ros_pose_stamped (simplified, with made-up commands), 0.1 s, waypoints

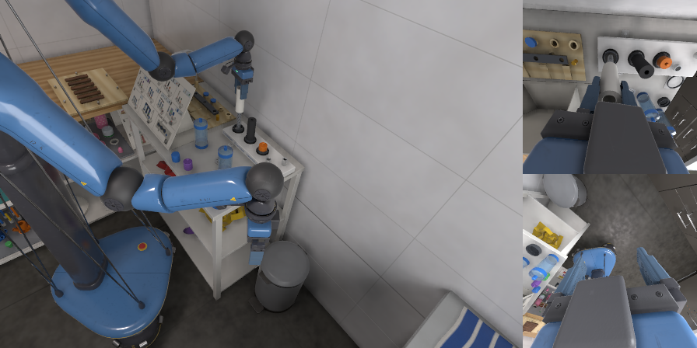R 591 -300 270, 0 0 -100, 0 -100 0, 94. L 553 444 223, 0 0 -100, 49 -87 0, 36. Base. Camera 523 -698 931, 10 69 -72, 99 -4 11
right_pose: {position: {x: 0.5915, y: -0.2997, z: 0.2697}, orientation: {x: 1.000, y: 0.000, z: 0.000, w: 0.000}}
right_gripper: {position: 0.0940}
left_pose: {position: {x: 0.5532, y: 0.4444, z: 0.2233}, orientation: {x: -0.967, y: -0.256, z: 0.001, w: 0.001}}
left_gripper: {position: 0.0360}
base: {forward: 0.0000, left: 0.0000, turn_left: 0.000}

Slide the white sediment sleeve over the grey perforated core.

right_pose: {position: {x: 0.5915, y: -0.3000, z: 0.2695}, orientation: {x: 1.000, y: 0.000, z: 0.000, w: 0.000}}
left_pose: {position: {x: 0.5534, y: 0.4441, z: 0.1633}, orientation: {x: -0.967, y: -0.255, z: -0.004, w: 0.001}}
left_gripper: {position: 0.0245}
base: {forward: -0.0002, left: 0.0004, turn_left: 0.000}
